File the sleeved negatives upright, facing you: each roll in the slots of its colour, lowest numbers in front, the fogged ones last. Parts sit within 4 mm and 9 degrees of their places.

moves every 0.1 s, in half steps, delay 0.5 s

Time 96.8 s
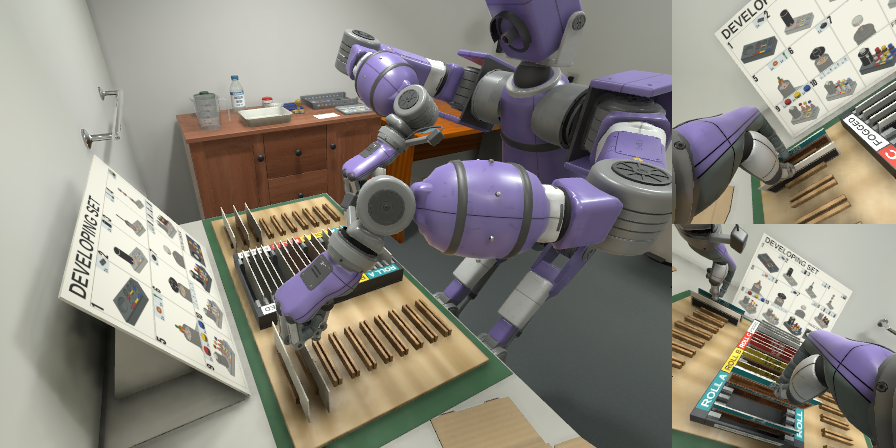C532 R514589407496599489405493469000t515538625i517550625m507545563r490543556e514526490 L491600337500600500590500544002t515466625i516441625m507457574r490459566e588552346

R500528503e498510496 L500512500
R499522504501500499500 L500514500
R496518504 L500514500
R497516503t504514495i501496498m500500499r499501499 L500514500
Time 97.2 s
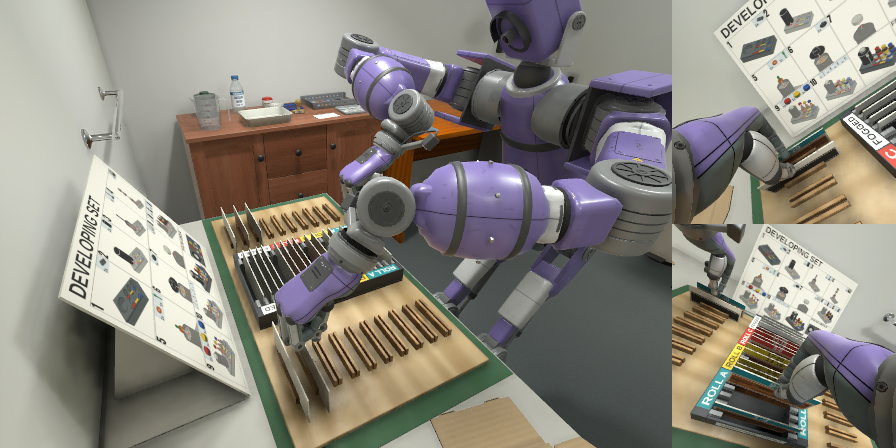C532 R514593407501600490405498470000t515538625i517550625m507545563r490543556e513529490 L491601337500600500590500544002t515466625i516441625m507457574r490459566e588553346

R500518500501500501500 L499512501
R504518496507500504500 L500510500
R504518493510500507500 L500508500
R504516493509500505500 L500506500
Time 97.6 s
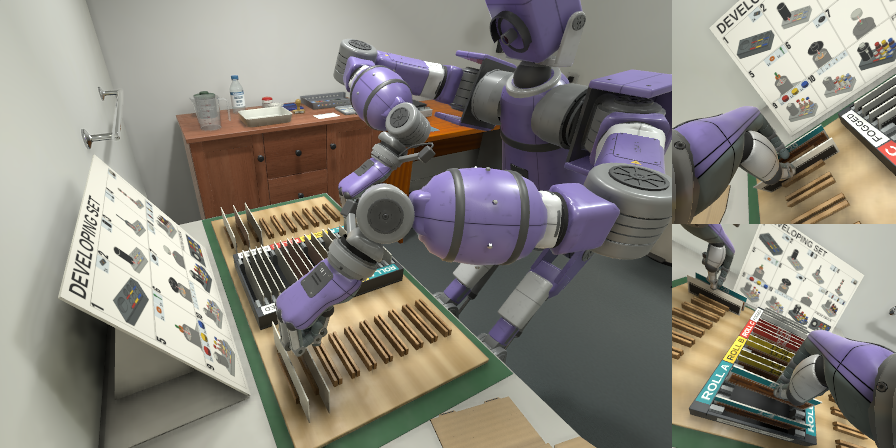C532 R513599408502600491405499470000t515538624i517550625m507545563r490543556e513532489 L491604337500600500590500545002t515466625i516441625m507457574r490459566e588554346

R503514494507500504500 L500504500
R501508496
L500502500
R500500500
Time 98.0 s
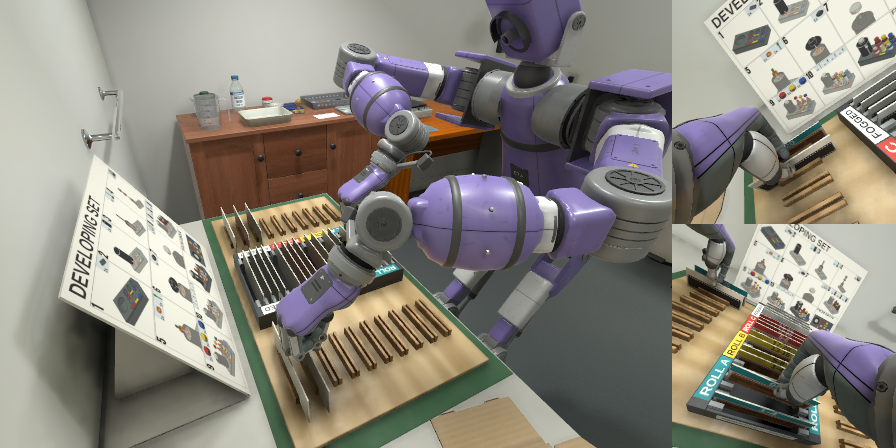C532 R513602408501600493405499470000t516538624i517550625m507545563r489544556e513533487 L491606337500600500590500544002t515466625i516441625m507457574r490459566e588555346

hold
hold
hold
hold
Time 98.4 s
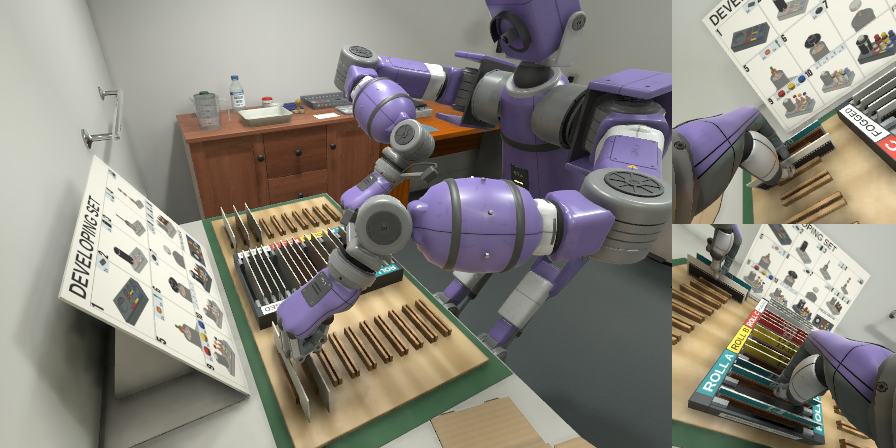C532 R514605406498600498405498470000t516539624i517550625m507545563r489544555e513534483 L491607337500600500590500544002t515466625i516441625m507457574r490459566e588556346

hold
Lt500499500
R500502500t501506498i500498499 Lt500494500i501505500
R500504500t500499500i500501500
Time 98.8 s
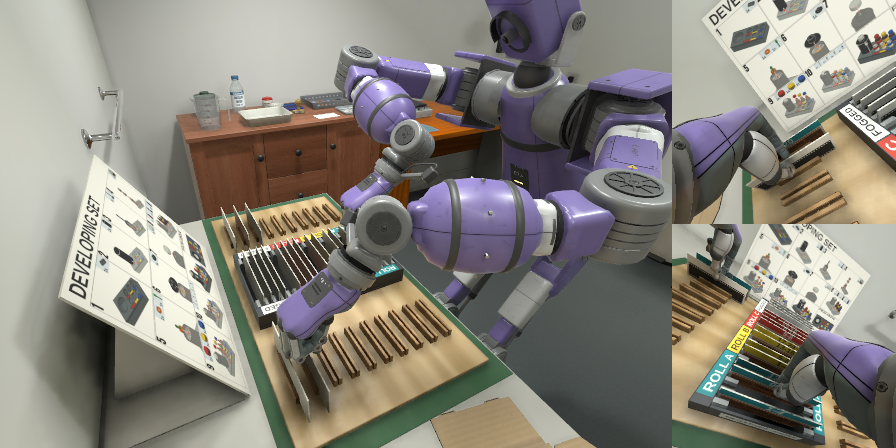C532 R514605406498600498405498470000t516539624i517550625m507545563r489544555e513534483 L491607337500600500590500545002t515466625i516441625m507457574r490459566e588556346

Lt500494500i501505500
Rt501499500i500502501 Lt500495500i501505500
Rt501499499i500504501 Lt500496499i500504499
Rt500498499i499505501 L500498500t501492497i501508497m500500498r500500498
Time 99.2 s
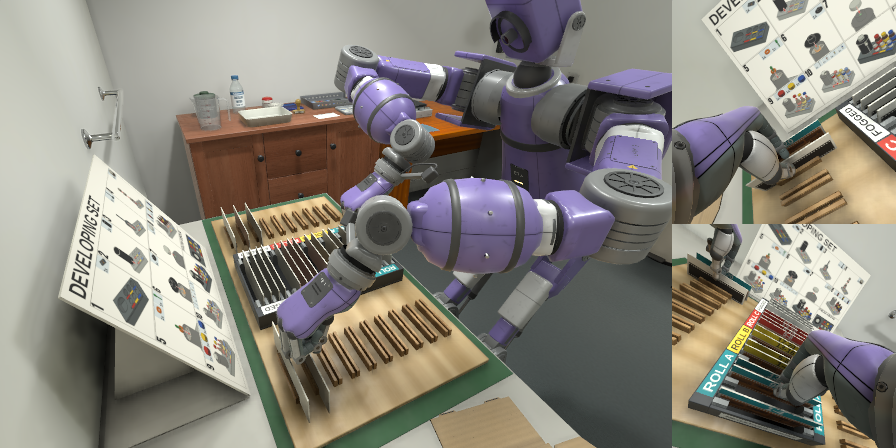C532 R514605406498600498405498470000t516539624i517550625m507545563r489544555e513534483 L491607337500600500590500544001t515465625i516441625m507457574r490459566e588556346

R500494500t500493500i498513501m500499505r500498504 L500494500t501488495i502511495m500500497r500500497
R497488500i498514500m500498507r501497506 L500484500m500500497
R482476508t500497500i499509499m500499509r501498507 L500464500t501488496i502512496m500500497r500500497
R464470516500498500500t500502500i499504499m500498504r500499506e499478534 L500448500m500500497r500500497
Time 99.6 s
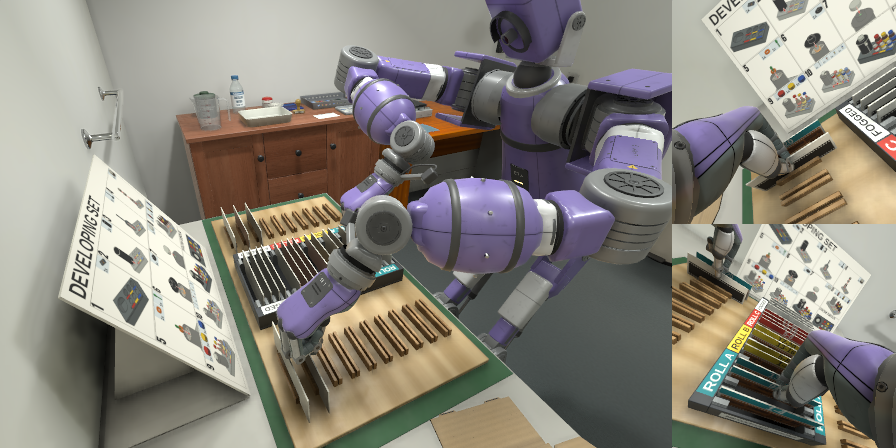C532 R514606406498600498405498470000t515535625i517550625m507545563r489544555e513534483 L491607337500600500590500544000t515460625i517445626m506457574r490459566e588556346

R445470525500496500500t500504500i499501500m500500502e499476545 L500438500m500500497
R429478530501494499500t500504500i500498500m500500502r500500503e497490554 L500440503i501512495m500500497r500500497
R417488535501494499500e496500561 L494448519501500501500
R408498538500494500500 L485460540502498504500m500500497r500499497
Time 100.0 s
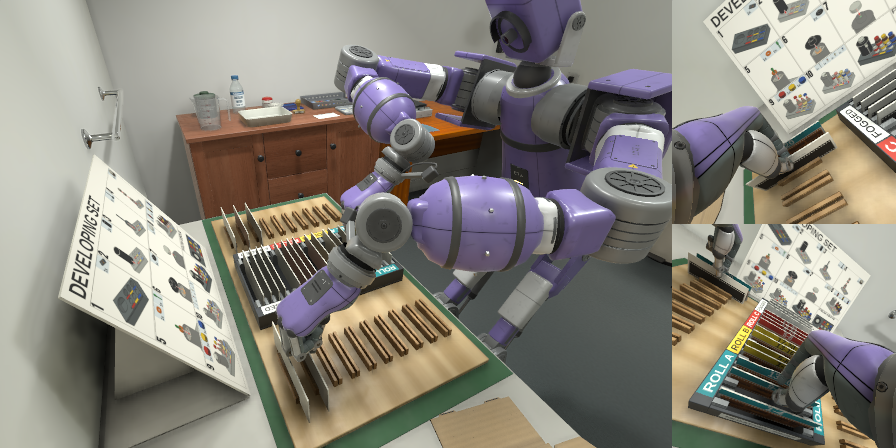C532 R514605406498600498405498470006t515530624i516558626m507544567r490541559e513534483 L491606337500600500590500544000t515458624i517446625m507457572r490459563e588555346

R410504540500494500500m499501501 L479482565502494504500e484486512
R410504540500494500500 L473494581502494504500m500500497r500499498e474490520
R407504540500492500500 L468500595502494507500e466496526
R407504540501492501500 L467502602502492507500e460500532
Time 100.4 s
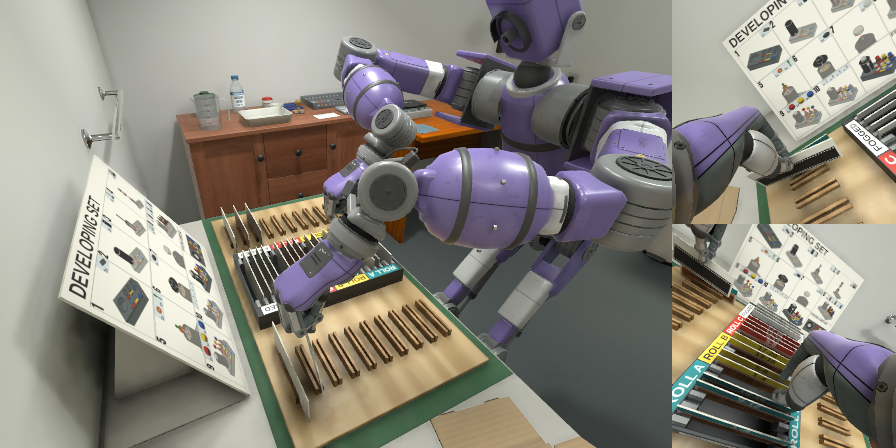C532 R501599412499600499406498467004t515533624i516561625m507543572r490541565e513530495 L491592337500600500590500545000t515458624i516447626m507457567r490459559e588549346

R410504540503494500500 L465504604503492506500t502488496m500499499r499499499e458502537
R410502540500494500500 L465500604503492506500e454502545
R415502537500494500500 L466500596502492507500e456500546
R426502530500496500500 L473502583502494507500e462500541
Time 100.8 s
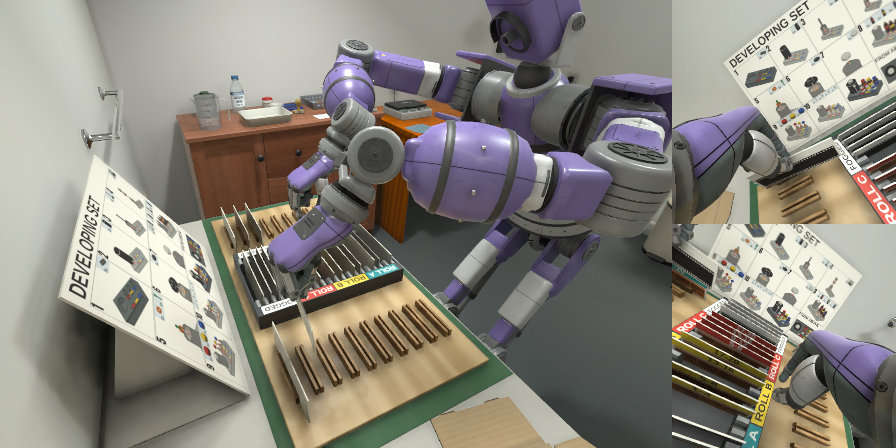C532 R484599419499600499407499463003t515534624i516560625m506543574r490541566e512533503 L487589349497600501588502547000t515458624i516447625m507456565r490458557e585547348

R443502524500496500500 L479502565502496504500
R461498516 L485498543502496504500
R481502509 L493502523
hold
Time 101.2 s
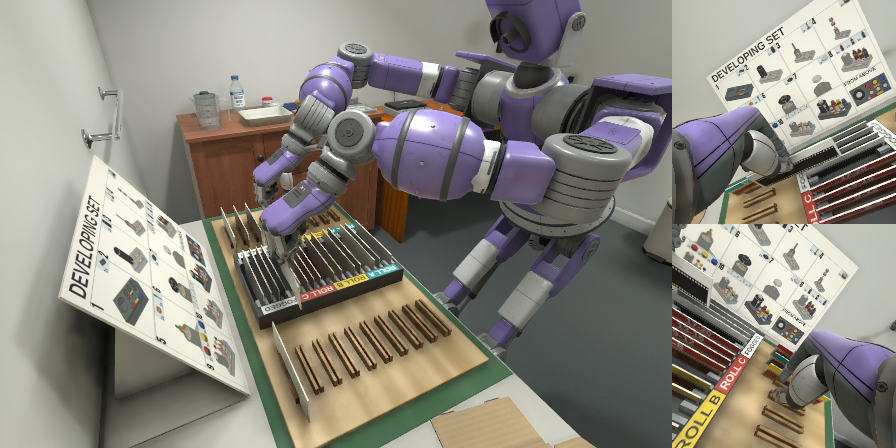C532 R465600428500600500409500458003t515534624i516560625m506544574r490541566e512535508 L479589371492600502585506552000t515458624i516447625m507456563r489457556e575547356

hold
hold
hold
hold
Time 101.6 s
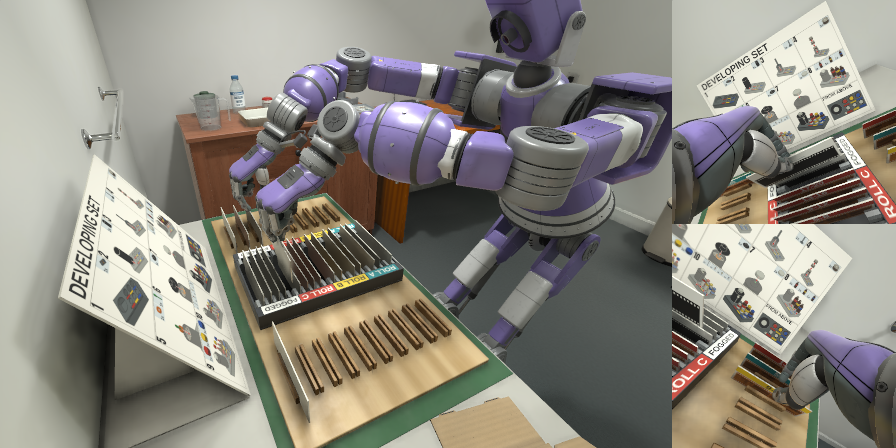C532 R452600434500600500410500456003t515534624i516560625m506544574r490541566e512538508 L475589385488599503583509556000t515458624i516447625m507455563r489457556e569547364

R500502500 L500512500
R500506500 L501522501500500503500
R500510500 L501532501
R500510500 L500532500
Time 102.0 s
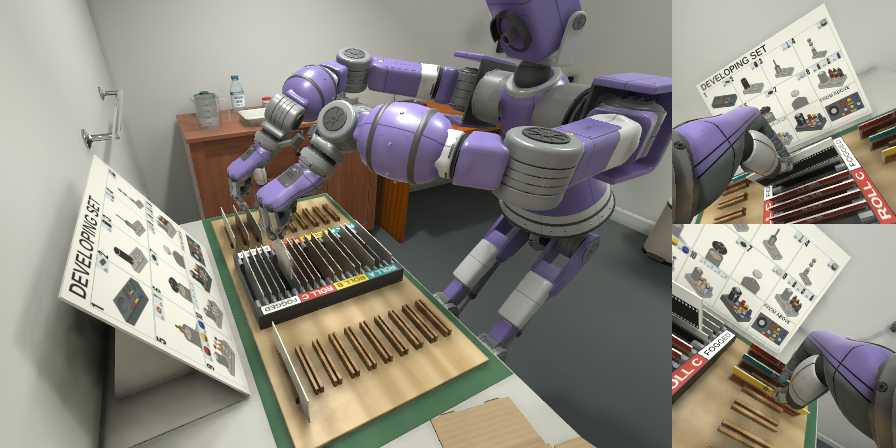C532 R451600434500600500410500456003t515534624i516560625m506544574r490541566e512538508 L474589386487599503582509556000t515458624i516447625m507455563r489457556e569548364

R500510500 L500530500
R500512500 L501526499
R500514500 L503522497
R500516500 L503518494
R500514500 L501516496497500500500
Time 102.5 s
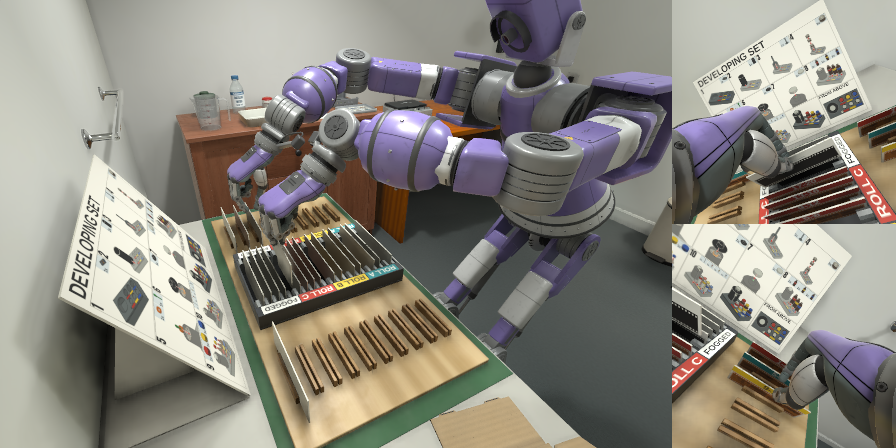C532 R451601434500600500410500456003t515534624i516560625m506544574r490541566e512538508 L474593386486599503582510556000t515458624i516447625m507455563r489457556e569550364

R500512500 L500518500
R500510500 L497520506493500496500
R500508500 L496520507490500493500e485496519
R500506500 L496516507490500496500
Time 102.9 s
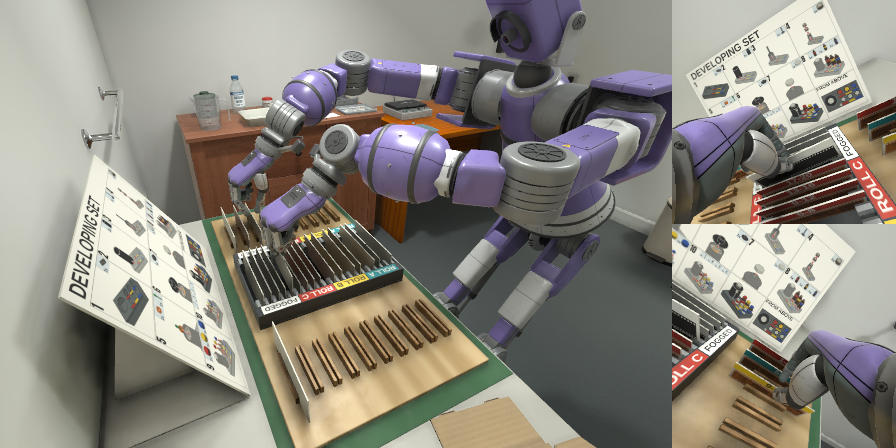C532 R451604434500600500410500456003t515534624i516560625m506544574r490541566e512540508 L475599386486599503582510556000t515458624i516447625m507455563r489457556e569553363

R500504500 L497512506491500498500
hold
hold
hold
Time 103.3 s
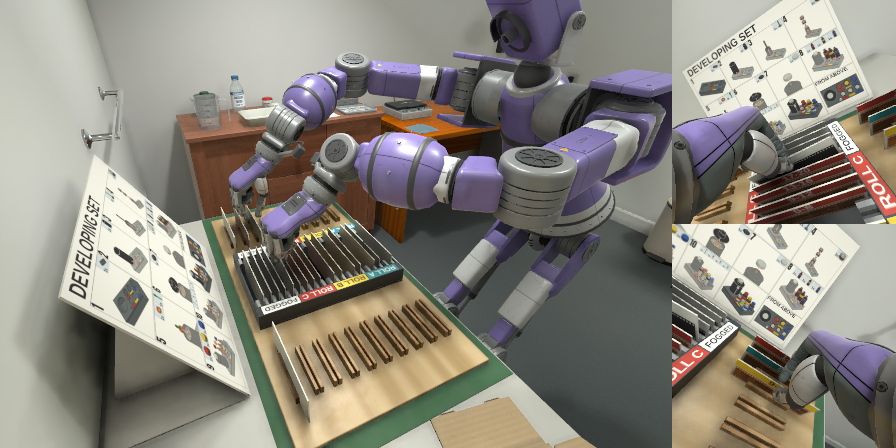C532 R451606434500600500410500456003t515534624i516560625m506544574r490541566e512541508 L475603386488599499583511555000t515458624i516447625m507455563r489457556e568555365

Rt500502500i500499500 L500502500t502491497i501508497
Rt499505500i500496500 L499504501t501497499i501503499
Lt500501500i500499500
Rt500505500i500496500 L501502501t500502500i500499500
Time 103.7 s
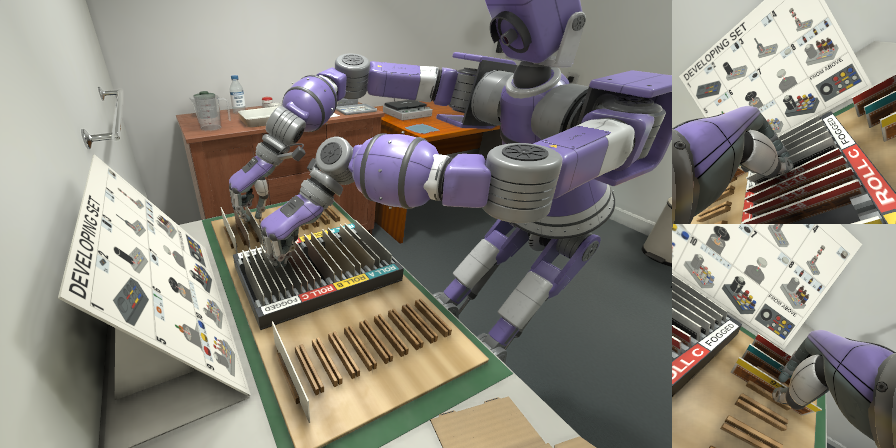C532 R451607434500600500410500456003t515534624i516560625m506544574r490541566e511541508 L474605387490599495583512555000t515458624i516447625m507455563r489457556e567554367

Rt500505500i500496500 Lt500502500i500499500
Rt500505500i500496500 L500500500t500502500i499498500
R500494500t500502500 L500494500t500506500i499495500m500500502r500501502
R500484500t501504498i501496498 L500488497t500507500m500501505r500501505
